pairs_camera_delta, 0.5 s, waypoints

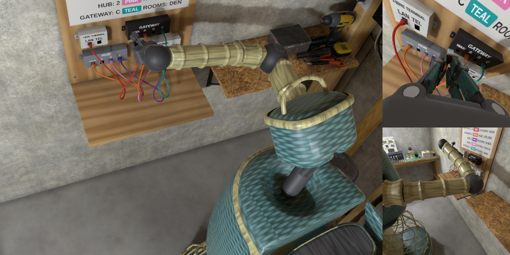R -199 -291 1481, -39 -31 87, 87 -43 24, 12. Base. Camera 2260, 12 -56 -82

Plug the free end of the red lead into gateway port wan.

position x=-18 y=-7 z=+82 rotation rx=-3.2 ry=-1.5 rz=+9.4 grip=-12 | base forward=+0 left=+0 turn_left=+0.0
